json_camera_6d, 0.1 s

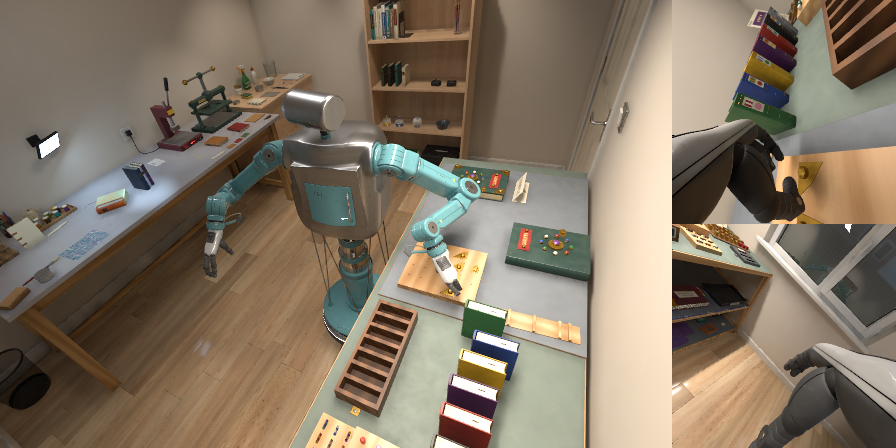R -433 149 1325, 15 76 63, -37 64 -68, 96, tips 15 -12 123, 21 106 124, 4 106 125. L 391 213 1160, 47 65 60, -23 -57 79, 16, tips 17 -25 106, 17 -69 108, 6 -43 74. Base. Camera 1014, -15 -76 -63
{"right": {"position": [-0.433, 0.149, 1.325], "rotation": [0.917, 0.130, -0.378, -0.369, 0.639, -0.675], "gripper": 0.096, "thumb": [0.015, -0.012, 0.123], "index": [0.021, 0.106, 0.124], "middle": [0.004, 0.106, 0.125]}, "left": {"position": [0.391, 0.213, 1.160], "rotation": [-0.853, 0.509, 0.115, -0.233, -0.569, 0.788], "gripper": 0.016, "thumb": [0.017, -0.025, 0.106], "index": [0.017, -0.069, 0.108], "middle": [0.006, -0.043, 0.074]}, "base": [0.000, 0.000, 0.000]}

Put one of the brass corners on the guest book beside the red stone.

{"right": {"position": [-0.433, 0.149, 1.325], "rotation": [0.917, 0.130, -0.378, -0.369, 0.639, -0.675], "gripper": 0.096, "thumb": [0.015, -0.012, 0.123], "index": [0.021, 0.106, 0.124], "middle": [0.004, 0.106, 0.125]}, "left": {"position": [0.391, 0.218, 1.162], "rotation": [-0.861, 0.472, 0.191, -0.148, -0.591, 0.793], "gripper": 0.016, "thumb": [0.017, -0.025, 0.106], "index": [0.017, -0.069, 0.108], "middle": [0.006, -0.043, 0.074]}, "base": [0.000, 0.000, 0.000]}
